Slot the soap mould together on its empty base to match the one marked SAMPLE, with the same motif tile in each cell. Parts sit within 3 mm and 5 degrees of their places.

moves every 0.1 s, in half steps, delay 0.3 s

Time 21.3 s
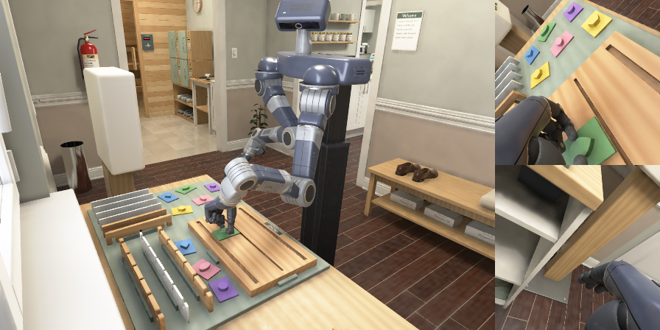C521 R490663615500600500406500467096t515488623i521606624m504606625r487607622l472604602e550592564 L483634457497599485552488415009t518471606i518437608m506457568r491459560l479460555e542614488

Lt500501500i500499500
Lt500502500i500497500
Lt500504501i500496500
Lt499505500i499495500
Lt499507501i499492500m500500503r500500502l500500502
Lt499505500m500500505r500502503l500502503
Lm500500505r500502503
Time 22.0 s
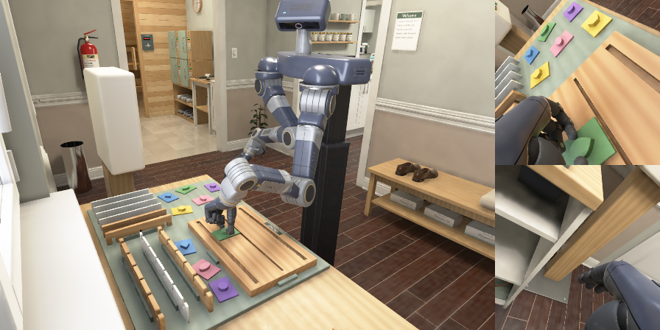C521 R490663615500600500406500467096t515488623i521606624m504606625r487607622l472604602e550592564 L483634457497599485552489415014t518474607i518433608m506457568r491459560l479460555e542614488

Li500499499r500501503l500501503
Lm500500502
hold
Lr499499501e506498495
L501494502
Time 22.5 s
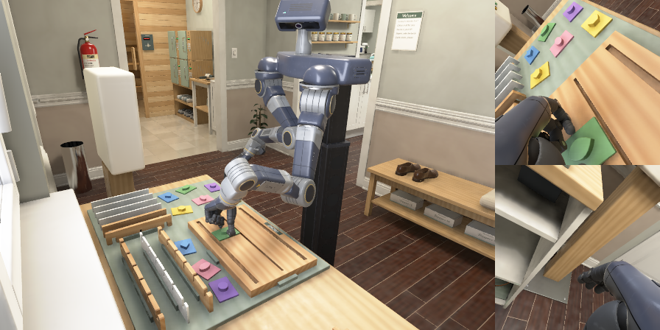C521 R490663615500600500406500467096t515488623i521606624m504606625r487607622l472604602e550592564 L483634457497599485552489415023t517480607i517427607m506457574r491461564l478461559e542614488

L502486504r500499501
L498474510r500500501
L490464521500498500500e496494488
L478466545501494502500e506498490
L467476568501490502500e504506507
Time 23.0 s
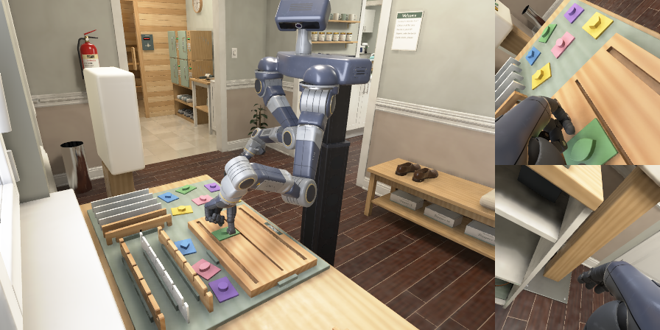C521 R490663615500600500406500467096t515488623i521606624m504606625r487607622l472604602e550592564 L482631458497599485552489415023t517480607i517427607m506457574r490460566l478461559e542614487

L458488586501488502500
L452496593502488504500
L452500596504488504500
L452498593504486503500
L452498593502484504500
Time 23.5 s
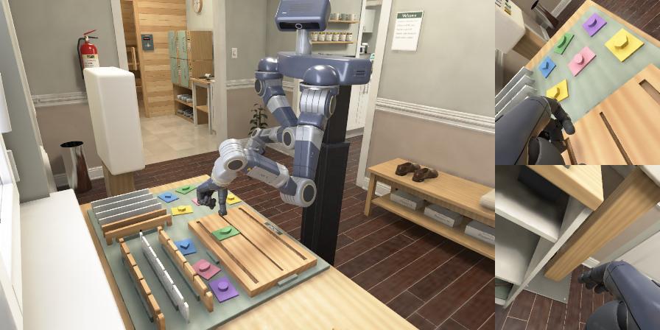C521 R490663615500600500406500467096t515488623i521606624m504606625r487607622l472604602e550592564 L472626477497599486560490420023t517480607i517427607m506457574r490460566l478461559e541615490

L453500595503484505500
L453498595503486505500
L452498593502486504500
L452500593502486504500
L452500593503486505500
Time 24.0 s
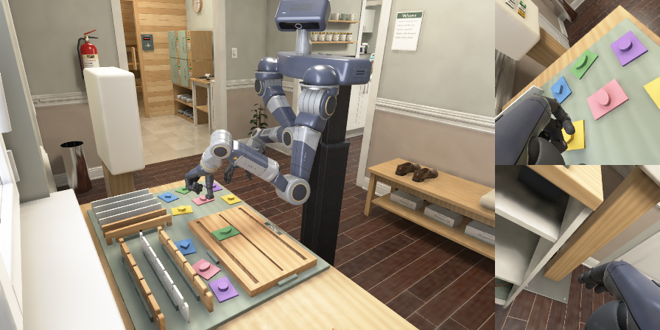C521 R490663615500600500406500467096t515488623i521606624m504606625r487607622l472604602e550592564 L459626503496599488571494429023t517480607i517427607m506457574r490460566l478461559e538617498

L452500593503486505500
L454502592503486505500
L455508589502488504500
L461518578502490504500
L473528554502492504500
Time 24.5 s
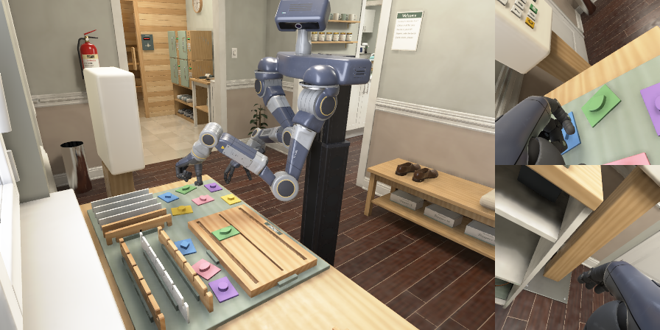C521 R490663615500600500406500467096t515488623i521606624m504606625r487607622l472604602e550592564 L445626529494599489580498440023t517480607i517427607m506457574r490460566l478461559e530616503

L487532529501494502500
L496522511
L501508502501500502500
hold
hold
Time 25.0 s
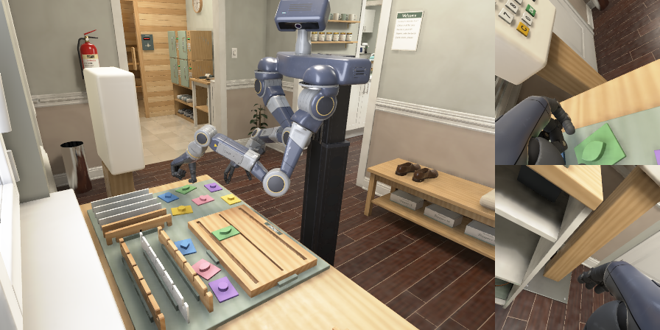C521 R490663616500600500406500467096t515488623i521606624m504606625r487607622l472604602e550592564 L438633542494599490584499445023t517480607i517427607m506457574r490460566l478461559e526615507

hold
hold
L502498499
hold
L502498499
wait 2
L503518501t500495500i500504501
L505536502
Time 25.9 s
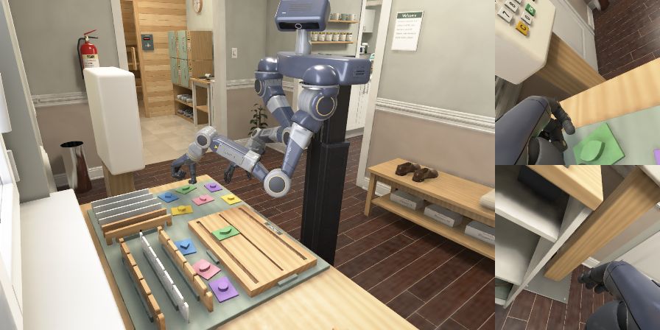C521 R490663616500600500406500467096t515488623i521606624m504606625r487607622l472604602e550592564 L438633541493599490583500445023t517480607i517427607m506457574r490460566l478461559e527616507

L505532502t501495500i501505500
L503518501i501505500
L500510500i501505500
Lt500499500i500505500
Lt500498500i500500499
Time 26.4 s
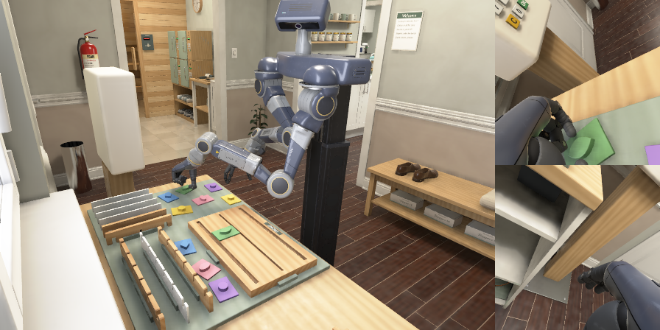C521 R490663616500600500406500467096t515488623i521606624m504606625r487607622l472604602e550592564 L439639542494599490583500445015t517475607i517432608m506457574r490460566l478461559e530617508

L503500501t500497500i500498500
Lt500496500i500498500
Lt500500499i500503499
Lt500500499i500505499m500500497r500500497l501499498
Lt500500499
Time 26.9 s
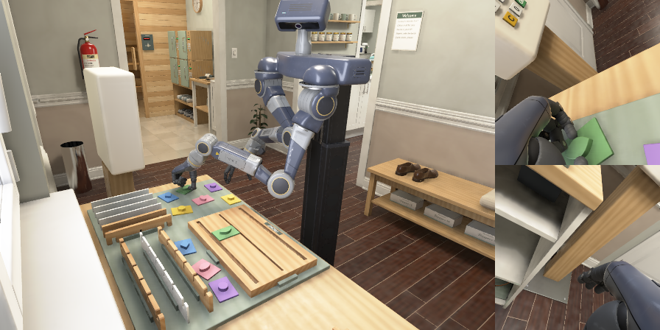C521 R490663616500600500406500467096t515488623i521606624m504606625r487607622l472604602e550592564 L439640542493599490583500445011t517471607i518434608m506457574r490460566l478461559e530617508

Lt500498499m500500497r500500497l501500497
Lt500497499m500500497r500500497l500500498
L503496501m500500497l500500498
L503486501m500500497r500499498l500499498
L502470499i500503499m500499498
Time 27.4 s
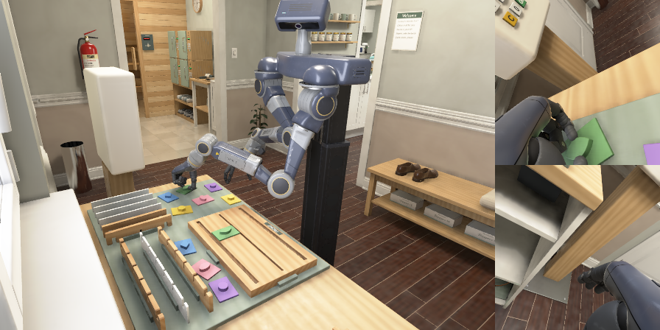C521 R490663616500600500406500467096t515488623i521606624m504606625r487607622l472604602e550592564 L439640542493599490583500445010t517471606i518436608m506457570r490460562l479461556e530617508

L504452496
L511442490500504500500
L526448471500506500500
L540464451500506500500
L555480435500506500500
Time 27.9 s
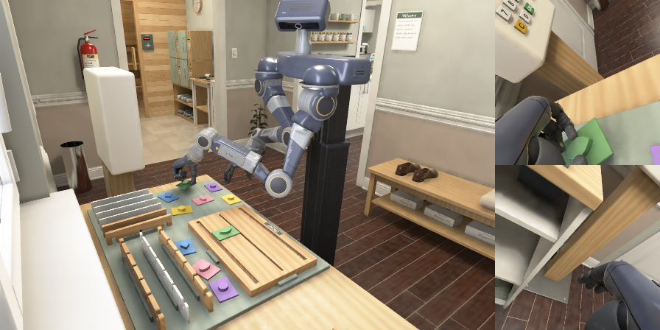C521 R490663616500600500406500467096t515488623i521606624m504606625r487607622l472604602e550592564 L440631540493599490583500444010t517471606i518436608m506456567r490459561l479460554e527616507

L565492423499508498500
L567498420499510498500
L565500421500510500500
L565502421500510500500
L567502420499510498500
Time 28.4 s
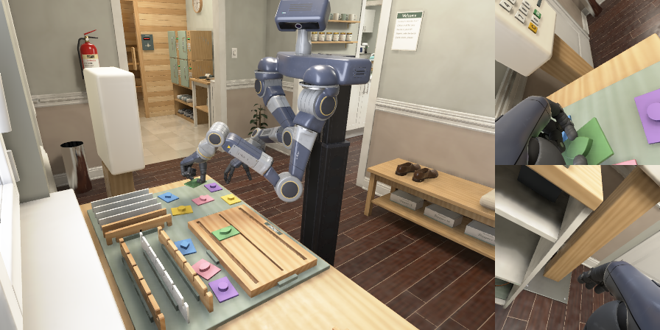C521 R490663615500600500406500467096t515488623i521606624m504606625r487607622l472604602e550592564 L454625522492599491579500438010t517471606i518436608m506456567r490459561l479460554e538619505

L567500420499510498500
L565500419499510498500
L565500419499510498500
L567500420499510498500
L567500420501510497500
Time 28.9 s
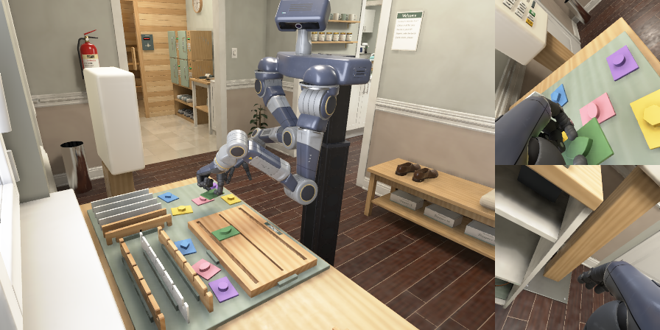C521 R490663615500600500406500467096t515488623i521606624m504606625r487607622l472604602e550592564 L472626499491599491572501431010t517471606i518436608m506456567r490459561l479460554e548622506

L565500421501510497500
L557500427499508498500e517492462
L551498437499508498500e537488448
L551498437499508498500e550482439
L558500429500508500500e558476437
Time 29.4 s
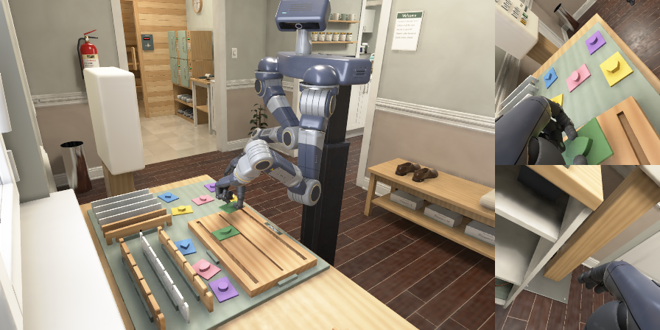C521 R490663615500600500406500467096t515488623i521606624m504606625r487607622l472604602e550592564 L490626477490599492566501425010t517471606i518436608m506456567r490459561l479460554e551621501

L565500423500508500500e561472438
L566502422499508498500e558468442
L563504424499508498500e552466452
L556510432500506500500e544468463
L542520450500504500500e540474473
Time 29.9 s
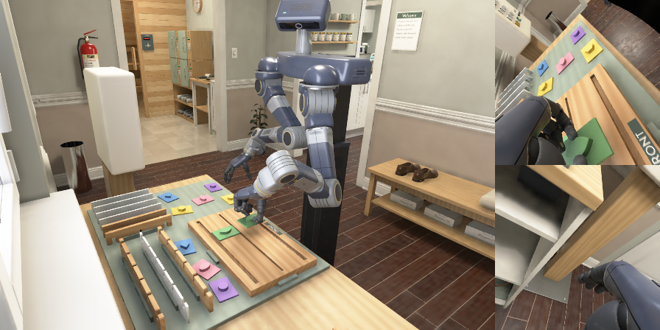C521 R490663615500600500406500467096t515488623i521606624m504606625r487607622l472604602e550593564 L506626457490599493560500420010t517471606i518436608m506456567r490459561l479460554e567614484

L524528472500504500500e533482486
L511526490e522490496
L504514500
hold
hold
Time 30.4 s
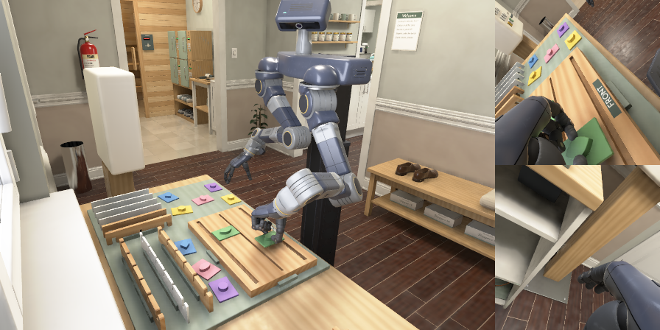C521 R490663615500600500406500467096t515488623i521606624m504606625r487607622l472604602e550592564 L515632444490599494556501417010t517471606i518436608m506456567r490459561l479460554e576608478

hold
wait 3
L500498504t500499500i501504498r500499499
hold
hold
L499502503497500499500
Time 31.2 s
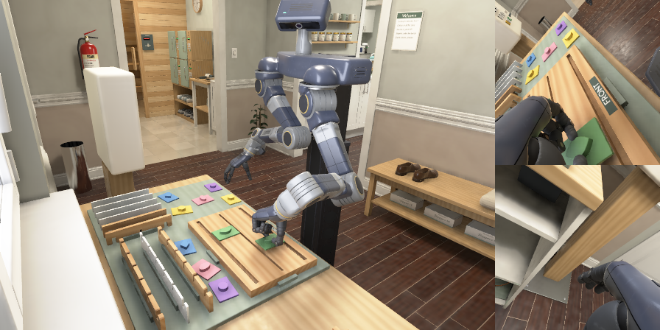C521 R490663615500600500406500467096t515488623i521606624m504606625r487607622l472604602e550592564 L515633445490599494556500417010t517471606i518436608m506456567r490459560l479460554e577608478

L499508503497502499500
L499508503499502498500
L499504503
hold
hold
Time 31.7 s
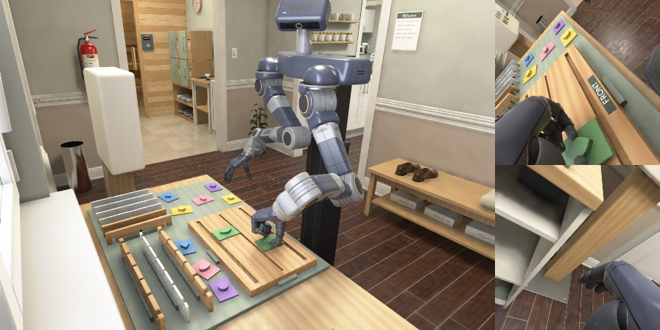C521 R490663615500600500406500467096t515488623i521606624m504606625r487607622l472604602e550592564 L515634445491599493555499417010t517471607i518436607m506456567r490458560l479460554e576608478

hold
Lt500499499i500502499
Lt501500500i500501500
Lt500502500i500498500
Lt500503501i500497500
Lt499505501i500496499
Lt499507500i499492500m500500502r500500502l500500501
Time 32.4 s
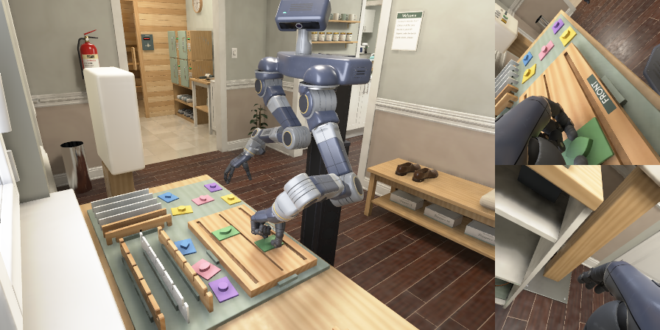C521 R490663615500600500406500467096t515488623i521606624m504606625r487607622l472604602e549592564 L515635445491599493555499417011t518472607i518435608m506456567r490458560l479460554e576608478

Lt499506500m500501504l500500502
Lt499504499m500501505r500500503l500500503
Lt500501499m500500504l500500502
Lt500500499m500500503r500500502l500500502
Lr500500502
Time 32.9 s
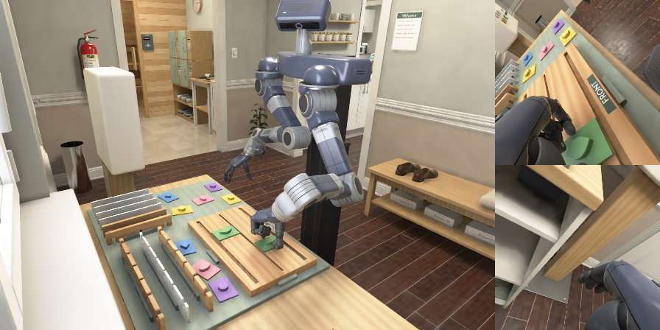C521 R490663615500600500406500467096t515488623i521606624m504606625r487607622l472604602e549592564 L515635445491599493555499417023t516480607i517427608m506457571r490459562l478460556e576608478

hold
L502496504r500501501l500501501
L502492504r500501501
L499480498
L493466490498500501500r500501501l501500501e502482477
L480464474497502504500l501500501e505464457
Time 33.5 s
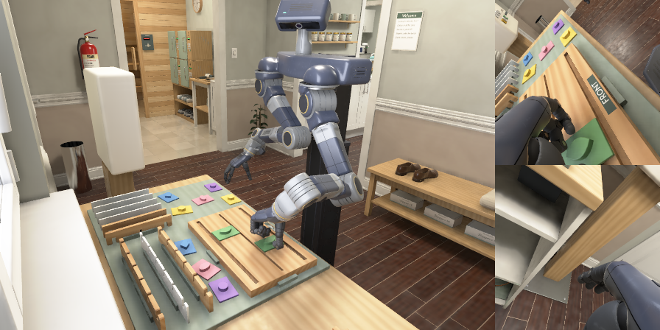C521 R490663615500600500406500467096t515488623i521606624m504606625r487607622l472604602e549592564 L515634445491599493556499417024t517480606i517427608m506457574r490459565l478460559e576608478

L463472452497504508500e492456444
L448484432496504509500e470454444
L439494423495504512500e455454446
L438498419493504513500
L438500417491504513500
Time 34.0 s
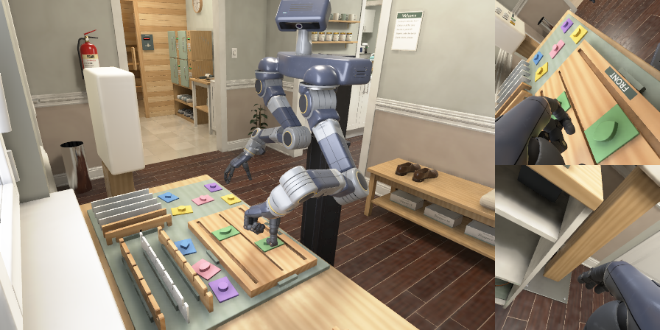C521 R490663615500600500406500467096t515488623i521606624m504606625r487607622l472604602e550592564 L507627434487599491554500416024t517480606i517427608m506457574r490460566l479461560e573599466

L441502422491506513500
L446508428492506511500
L454516440493504508500
L469528460495502507500
L485530479
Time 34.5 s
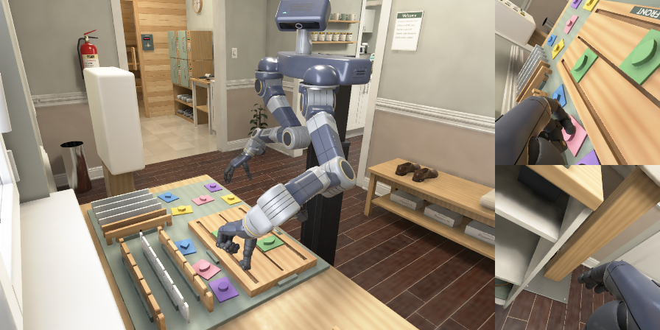C521 R490663615500600500406500467096t515488623i521606624m504606625r487607622l472604602e550593564 L489628411475596487549501413024t516480606i517427608m506457574r490460566l479461560e556584454

L496516493496500502500
hold
hold
hold
hold
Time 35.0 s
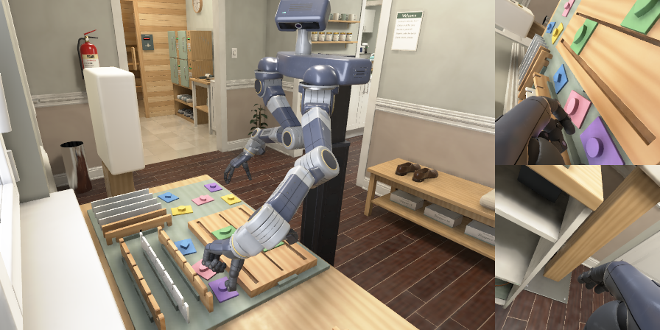C521 R490663615500600500406500467096t515488623i521606624m504606625r487607622l472604602e550593564 L484633405472595485548500413024t516480606i517427608m506457574r490460566l479461560e547579452

L502518504t500498500i500502500
L501536506t500496500i500505500
L500530504t500495500
L501516502i501505500
L502506504t501497500i501505500
